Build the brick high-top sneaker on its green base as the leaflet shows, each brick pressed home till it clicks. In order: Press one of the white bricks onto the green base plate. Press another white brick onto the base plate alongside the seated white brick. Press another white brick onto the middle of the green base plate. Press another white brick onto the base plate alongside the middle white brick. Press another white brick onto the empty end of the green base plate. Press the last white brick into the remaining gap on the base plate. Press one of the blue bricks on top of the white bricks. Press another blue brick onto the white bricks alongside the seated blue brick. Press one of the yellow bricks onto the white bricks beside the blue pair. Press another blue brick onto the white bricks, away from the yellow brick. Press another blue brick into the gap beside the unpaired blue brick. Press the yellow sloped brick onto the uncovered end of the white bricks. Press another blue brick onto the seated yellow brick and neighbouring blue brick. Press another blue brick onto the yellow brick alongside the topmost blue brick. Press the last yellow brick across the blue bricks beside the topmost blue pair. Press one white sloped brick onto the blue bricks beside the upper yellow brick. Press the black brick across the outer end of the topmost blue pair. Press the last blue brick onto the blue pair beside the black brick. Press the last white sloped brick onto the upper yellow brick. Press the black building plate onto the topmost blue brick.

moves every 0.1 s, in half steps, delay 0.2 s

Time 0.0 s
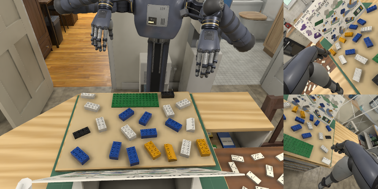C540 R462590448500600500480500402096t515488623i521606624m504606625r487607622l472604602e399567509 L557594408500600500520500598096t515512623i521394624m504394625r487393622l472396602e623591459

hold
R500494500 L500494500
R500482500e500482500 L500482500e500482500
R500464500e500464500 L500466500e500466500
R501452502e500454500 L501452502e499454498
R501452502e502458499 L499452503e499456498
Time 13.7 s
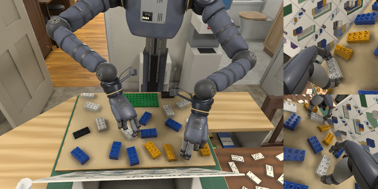C540 R489637368500600500561500420071t515504624i524590625m506590625r490540566l478539560e416572439 L543645350500600500531501595058t515489624i524416626m507416625r490460563l479461557e612598427

L477460547501526497500r500500497l500500498
L465468569500536496500m500521495l500500498
L457476583500544496500i499521497r500499497l500500498e522484505
L454484589500548496500
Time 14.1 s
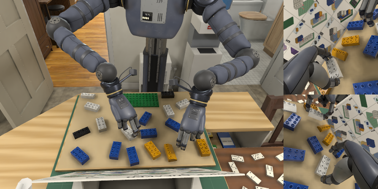C540 R489638368500600500561500420071t515504624i524590625m506590625r490540566l478539560e416572439 L540637357501600499543500590057t515489625i523417625m506417625r490460560l479460555e614596427

L453488591500550496500r500499498l500499498
L452494593501550497500
L451496592499550498500
L451500592498548497500r500499499l500499499
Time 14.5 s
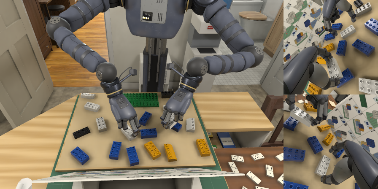C540 R489637368500600500561500420071t515504624i524590625m506590625r490540566l478539560e416572439 L530634376504600497572499570057t515489625i524417625m507417625r490459558l479460552e618594428

L453500591498548497500
L454502592499550498500
L454506592499550498500r499499499
L457512586498546497500
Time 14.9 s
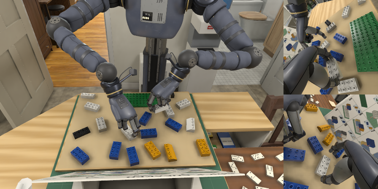C540 R489637368500600500561500420071t515504624i524590625m506590625r490540566l478539560e416572439 L520634395505600493592498540057t515489625i524417625m507417625r490458557l478458551e617595428

L460516576497540499500
L471522556499530498500
L483528534500518500500
L492524514500508500500
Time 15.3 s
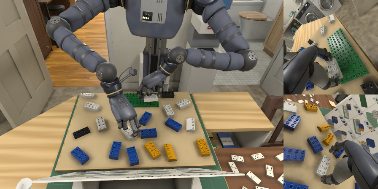C540 R489637368500600500561500420071t515504624i524590625m506590625r490540566l478539560e416572439 L511637413503599490600497509057t515489625i524417625m507417625r490458556l478458551e613598427

hold
L500502500
hold
hold
